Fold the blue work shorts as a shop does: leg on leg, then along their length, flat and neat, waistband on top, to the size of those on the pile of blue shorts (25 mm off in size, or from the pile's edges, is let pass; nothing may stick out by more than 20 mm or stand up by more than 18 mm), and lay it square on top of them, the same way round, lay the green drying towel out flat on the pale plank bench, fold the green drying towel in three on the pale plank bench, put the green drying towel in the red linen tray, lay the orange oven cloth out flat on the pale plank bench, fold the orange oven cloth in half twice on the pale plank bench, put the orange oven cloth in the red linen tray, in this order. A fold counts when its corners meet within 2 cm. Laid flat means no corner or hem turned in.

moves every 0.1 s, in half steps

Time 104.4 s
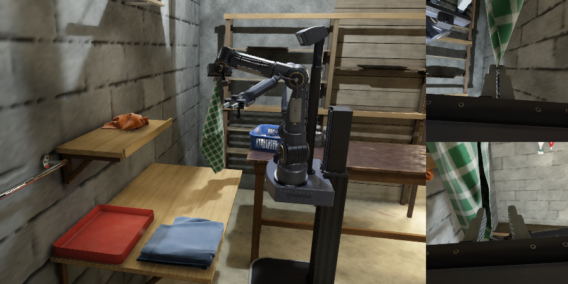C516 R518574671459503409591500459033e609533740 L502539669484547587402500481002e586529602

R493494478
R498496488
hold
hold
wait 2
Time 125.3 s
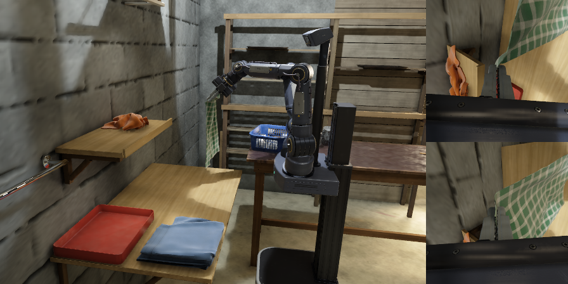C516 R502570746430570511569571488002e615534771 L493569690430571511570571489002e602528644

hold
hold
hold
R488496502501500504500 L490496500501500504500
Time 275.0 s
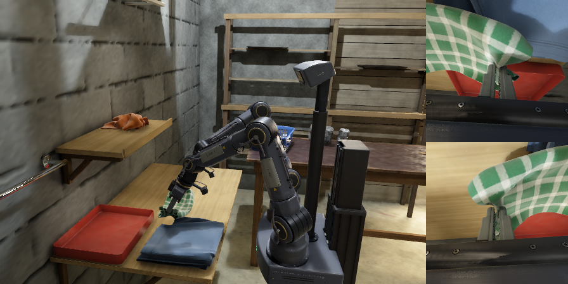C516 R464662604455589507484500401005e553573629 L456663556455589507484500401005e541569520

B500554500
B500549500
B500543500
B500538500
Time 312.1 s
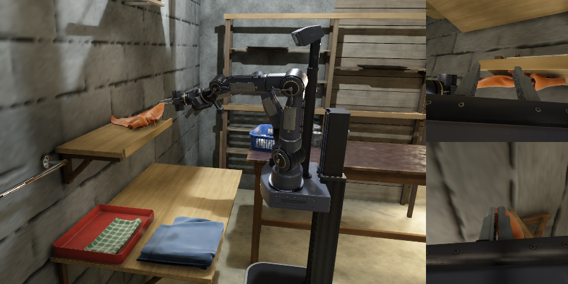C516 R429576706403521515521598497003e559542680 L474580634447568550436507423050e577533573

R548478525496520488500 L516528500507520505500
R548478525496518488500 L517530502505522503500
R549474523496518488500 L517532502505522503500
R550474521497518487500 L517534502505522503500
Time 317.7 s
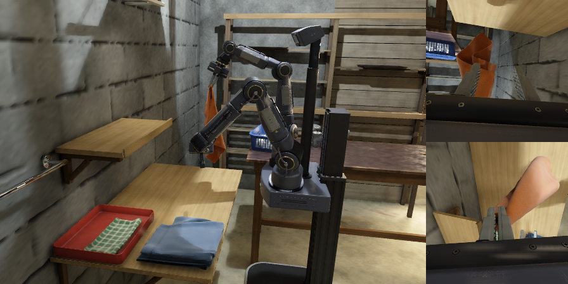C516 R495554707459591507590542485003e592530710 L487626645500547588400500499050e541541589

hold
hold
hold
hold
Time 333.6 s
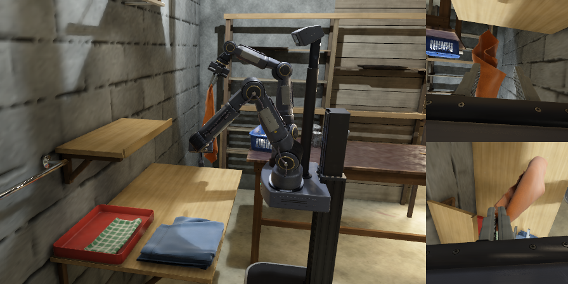C516 R495554706458591501591542497003e593530711 L488625647503546589400501503050e540542590

R502500499500480500500 L505494516503506500500
R502500499500480500500 L504492515503508500500
R502498499500480500500 L506492513503506500500
R503496500500480500500 L506494513502506499500
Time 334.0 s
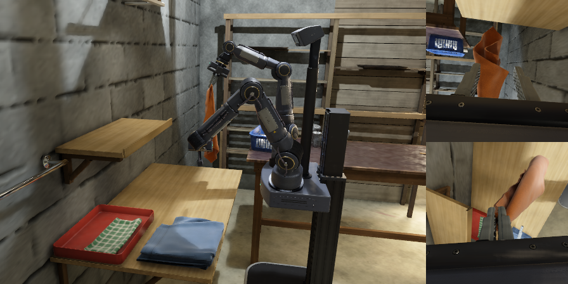C516 R495554706458591495590542510003e593530713 L488624650507544590400500508050e539542591

R503498500500480500500 L506494513502506499500
R502498499500478500500 L504494515503506500500
R502500499500478500500 L504494515503506500500
R503500498500478500500 L504494515503506500500
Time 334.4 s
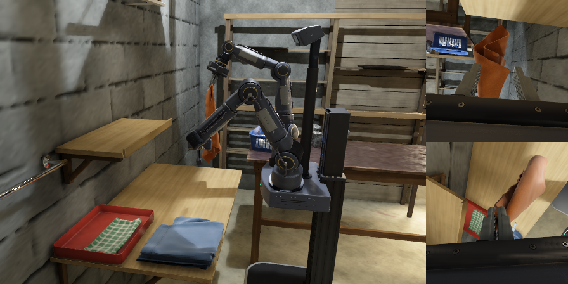C516 R495554706459591489588542524003e591530713 L489623653511542590401501512050e537543592

R503498500498480501500 L506494513503506500500
R503496500498480501500 L507494515503506500500
R503498500500480500500 L506494513502508499500
R504500499500480500500e491500492 L504494515502508499500
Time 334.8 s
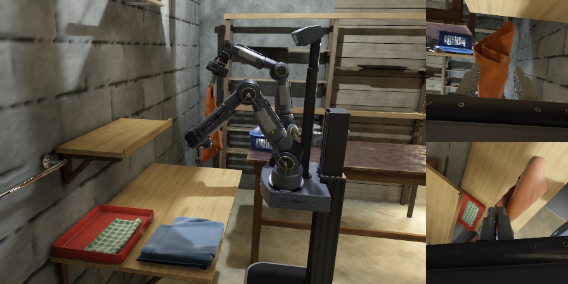C516 R495554706462591482583542537003e590531714 L489622657517541590402501518050e536544593

R503500498500480500500 L504494515503506500500
R503496498501478502500 L507492515503506500500
R503498500500480500500 L506492513503506500500
R503498500500480500500 L504494515502506499500
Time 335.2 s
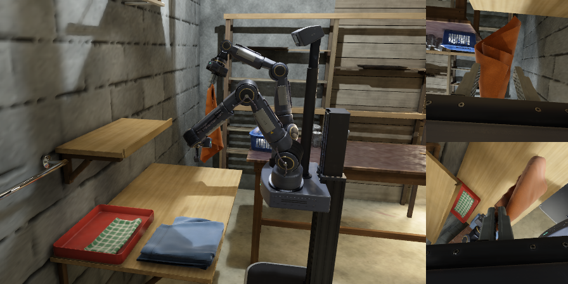C516 R495554706465591477577542549003e588531713 L490621660520539590402501522050e535545594

R503500500500480500500 L504494515502506499500e492504516
R504498499500478500500 L506494513503506500500
R504498499500478500500 L506494513503506500500
R503498500500480500500 L506494513503506500500
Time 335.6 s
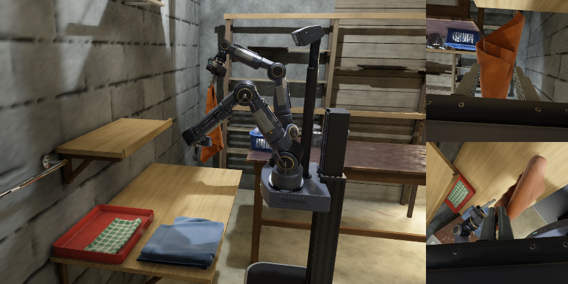C516 R495554706468591472568542560003e586531713 L491620663524538589403501526050e534545597

R502498499500480500500 L504494515503506500500
R503500500500480500500 L506494513503506500500
R504498499498480501500 L506494513502506499500
R504498499498480501500 L506494513502506499500
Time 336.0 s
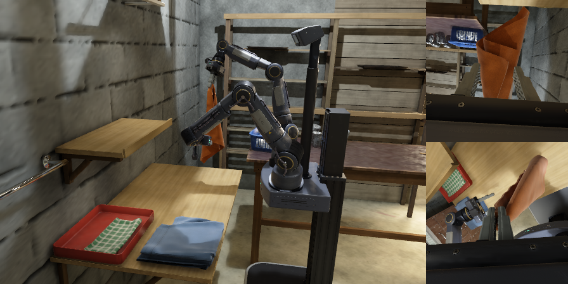C516 R495554706472591468560542568003e583532714 L491619665528537589405501530050e532546598

R504498499500480500500 L504494515503506500500
R503500500500480500500 L503494513503506500500
R504500499500480500500 L504492512503506500500
R504498499500480500500 L506494511502506499500
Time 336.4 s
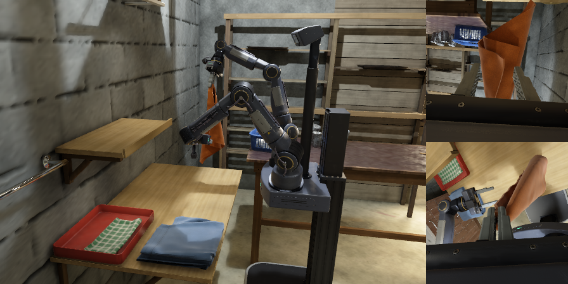C516 R495554707477591464549543576003e579533714 L492618669532535588406500534050e531547600

R504498499501484502500 L506494511502506499500
R503498500500488500500 L505496509
R503498500500490500500 L502496506501502502500
hold
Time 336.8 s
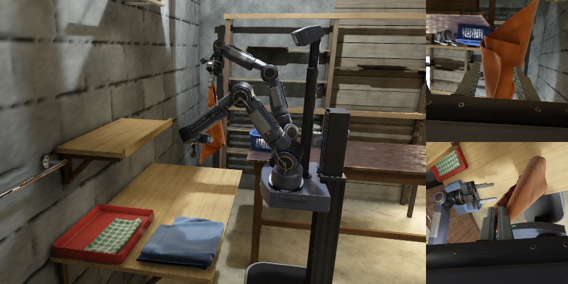C516 R495554707481591462542542580003e577534714 L492618670535534587407500537050e530548601

hold
hold
L503498500
hold
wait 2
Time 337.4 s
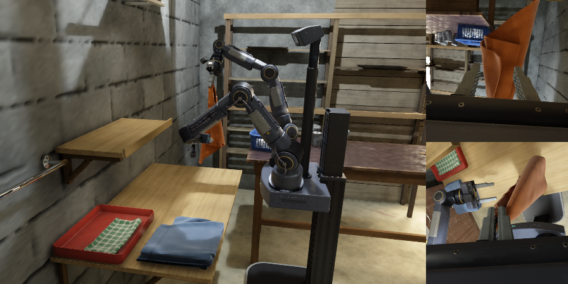C516 R495554707481591462542542580003e577534714 L492617670534534587407500537050e530548601

hold
hold
hold
hold
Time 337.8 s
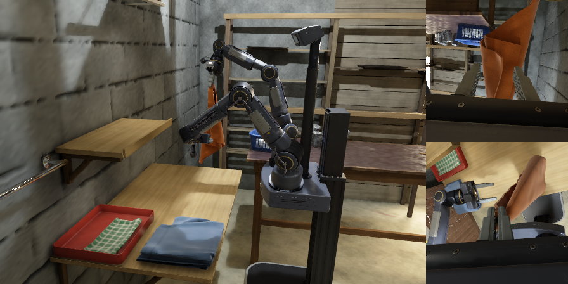C516 R495554707481591462542542580003e577534714 L492617670534534587407500537050e530548601

hold
hold
hold
hold
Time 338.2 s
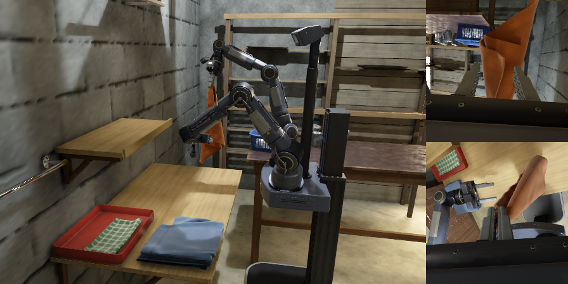C516 R495554707481591462542542580003e577534714 L492617670534534587407500537050e530548601

hold
hold
hold
hold
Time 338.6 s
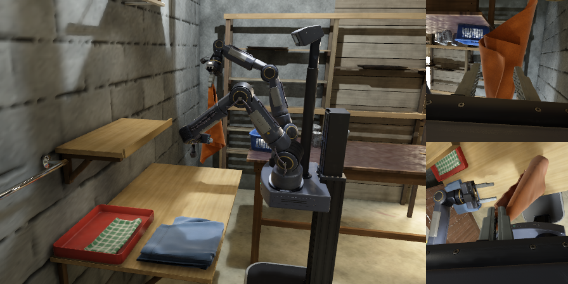C516 R495554707481591462542542580003e577534714 L492617670534534587407500537050e530548601

hold
hold
hold
hold
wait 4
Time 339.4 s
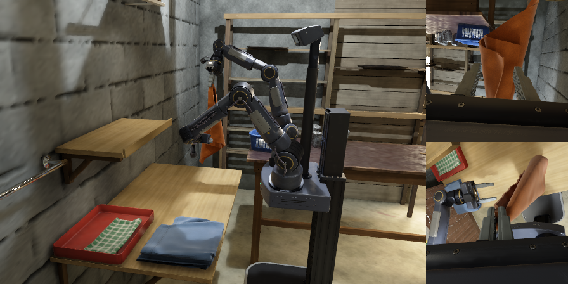C516 R495554707481591462542542580003e577534714 L492617670534534587407500537050e530548601

hold
hold
hold
hold
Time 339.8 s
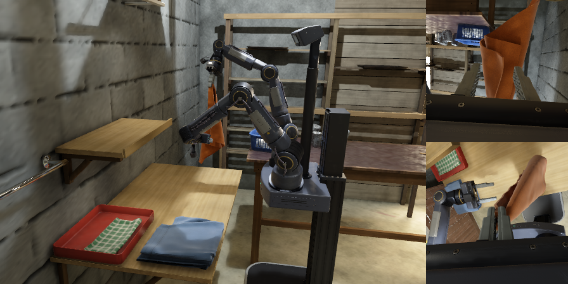C516 R495554707481591462542542580003e577534714 L492617670534534587407500537050e530548601

hold
hold
hold
hold
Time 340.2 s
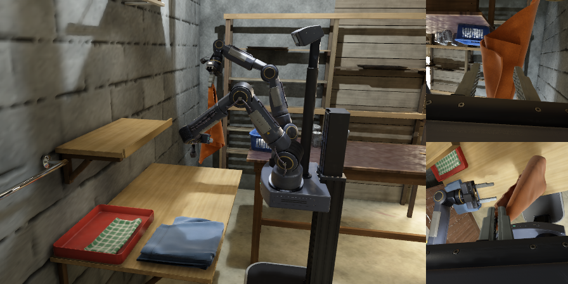C516 R495554707481591462542542580003e577534714 L492617670534534587407500537050e530548601

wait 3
L502498509500504500500
L501500517500510500500
L502500529500514500500
L506502536500518500497
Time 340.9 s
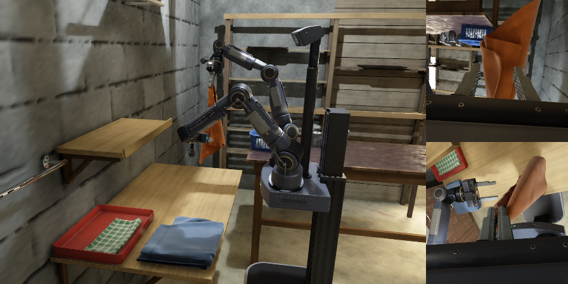C516 R495554707481591462542542580003e577534714 L492618674539534585409500542050e528550603

L510500541500520500500
L510502538500520500500
L510502535500518500500
L511504537500518500500e484524538
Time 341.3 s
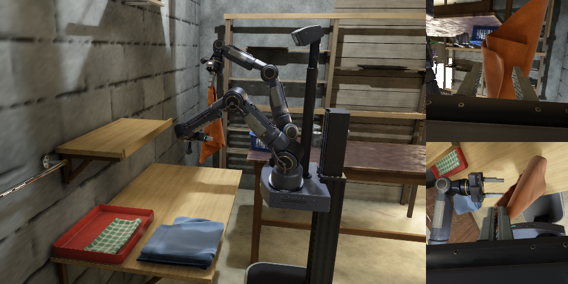C516 R495554707481591462542542580003e577534714 L493618681550534580415500553047e524555609

L515504534
L517508535
L523510533
L525514529
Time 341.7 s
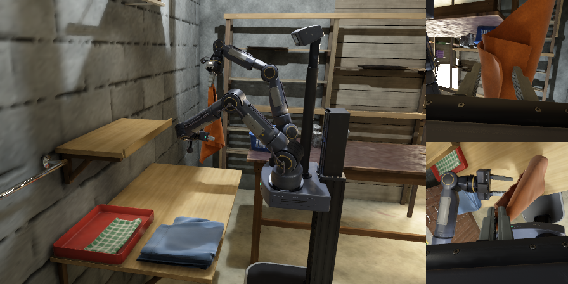C516 R495554707481591462542542580003e577533714 L496620689555534576419500558047e523557615

L525512521
L520510515
L512504508
hold
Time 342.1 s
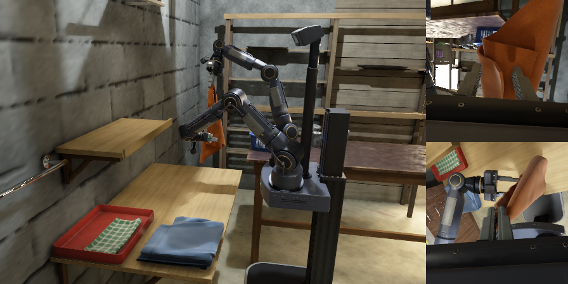C516 R495554707481591462542542580003e577533714 L500622693555534576419500558047e524557616

hold
hold
hold
hold
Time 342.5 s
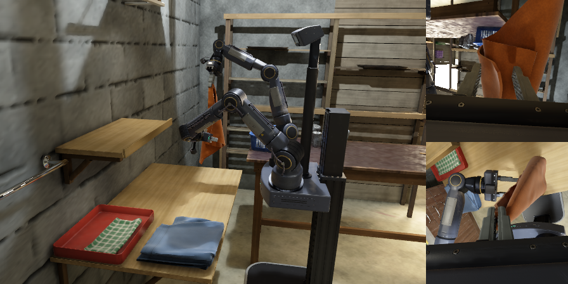C516 R495554707481591462542542580003e577533714 L500622693555534576419500558047e524557616

hold
hold
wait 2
L503500498500500500490
hold
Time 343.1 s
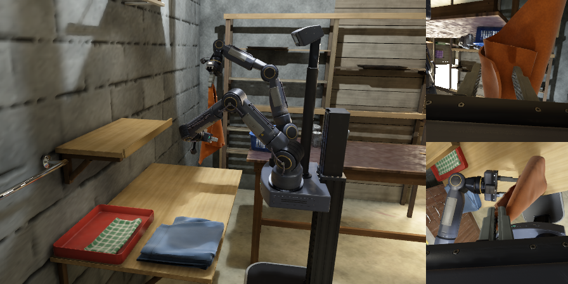C516 R495554707481591462542542580003e577533714 L500622693555534576419500558047e524557616

hold
L502498499
L502498499500500500491
hold
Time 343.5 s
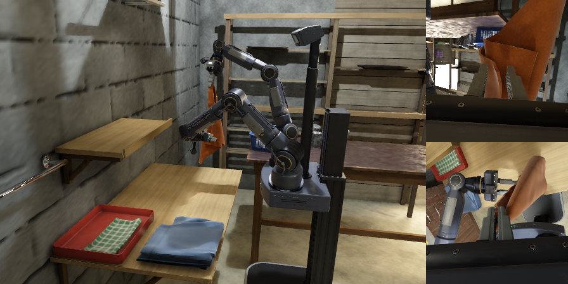C516 R495554707481591462542542580003e577533714 L500622693555534576419500558028e524557616

L506498498500500500491
hold
L506500498501500502491
L506500498
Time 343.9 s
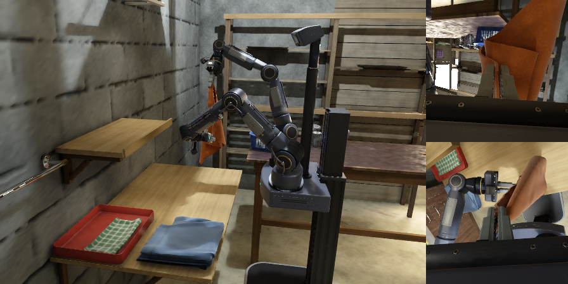C516 R495554707481591462542542580003e577533714 L501622693554534576419500558009e524556616

L508500497500500500495
L508498497500500500495
L506500498
L507500499
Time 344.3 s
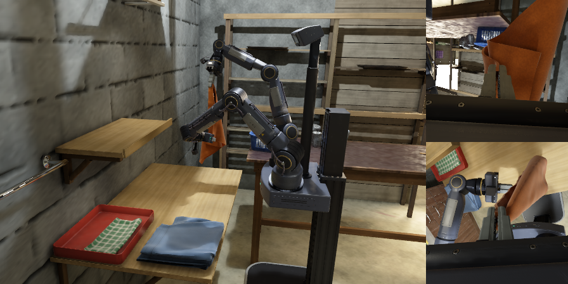C516 R495554707481591462542542580003e577533714 L502623692554534577419500558003e524556615

hold
L506498498
hold
hold
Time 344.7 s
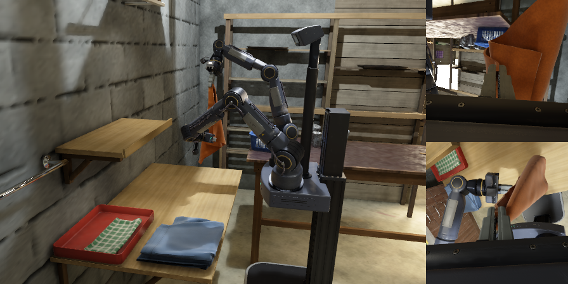C516 R495554707481591462542542580003e577533714 L503623692554534577419500558003e525555615

hold
hold
hold
R503498500500504500500 L499494493498500501500
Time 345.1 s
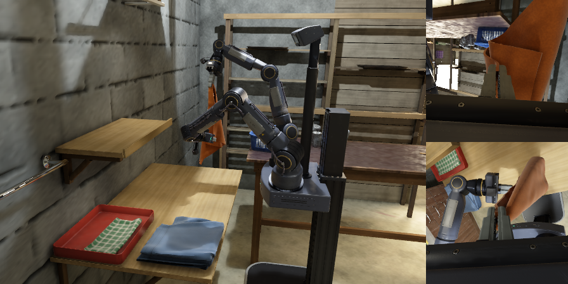C516 R495554707481591462542542580003e577533714 L502623692554534576419500558003e525555615

R502500503500508500500 L496490488495498504500
R502500506500512500500 L492486481492494506500
R500500510500516500500 L491484476487492510500
R499500511502520499500 L489478470486492511500
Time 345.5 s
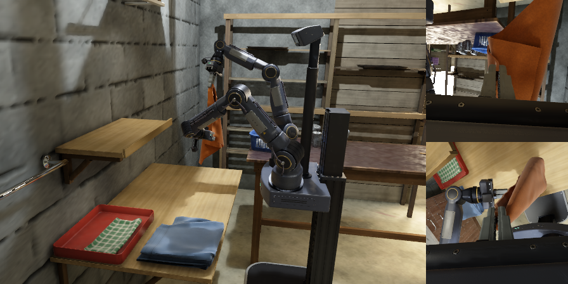C516 R495554709477591464550542576003e578533714 L500620688549542576416500555003e528552613

R499502511502524499500 L487474467484490512500e537466491
R497502512502526499500 L484472464483488514500
R498502514500526500500 L487472464481490515500
R497502512500524500500 L485474466483490514500
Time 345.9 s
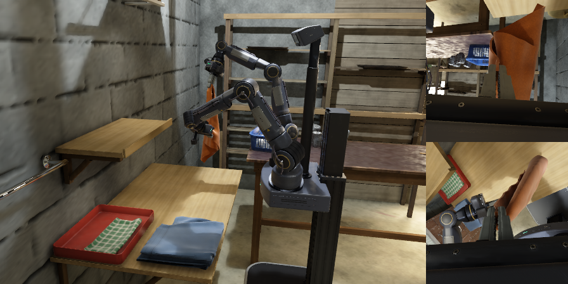C516 R494555711473591469561542567003e581532714 L498615682541554574413498549003e536545611

R498502514502524499500 L484474467483490514500
R497502512502526499500 L484474467483488514500
R499502511502526499500 L485472466481488515500
R499502511500524500500 L487472467483490514500
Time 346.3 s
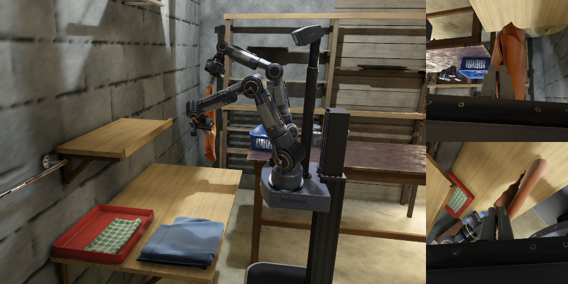C516 R493556714468591474573541556003e583532714 L494610676529566569410495542003e543539607

R499504511500524500500 L485472468483490514500
R497504510500526500500 L485472468483490514500
R498506507502526499500 L486470470483490514500
R498506507502526499500 L485468471483488514500
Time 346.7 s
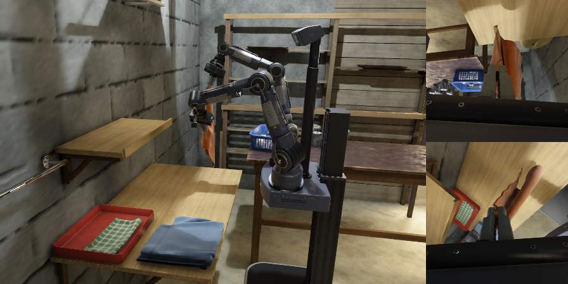C516 R492557716465592481581540542003e585531714 L491604669518576562407491537003e550536605

R498508507502524499500e503498488 L485468471483488514500
R498508507500524500500 L486466473483490514500
R498508507500524500500 L487466474483490514500
R498510507502526499500 L486466476483488514500
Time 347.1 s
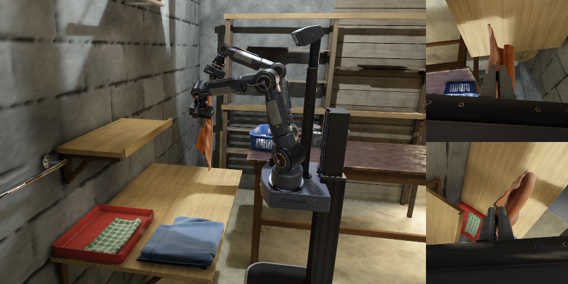C516 R491559718462592488588540525003e586531713 L487597663504585552406486530003e556533604

R498510504502526499500 L486466476481488515500
R498512501502526499500 L486464476481490515500e523494510
R497512500500524500500 L487462477483490514500
R497512500500524500500 L485462478483490514500
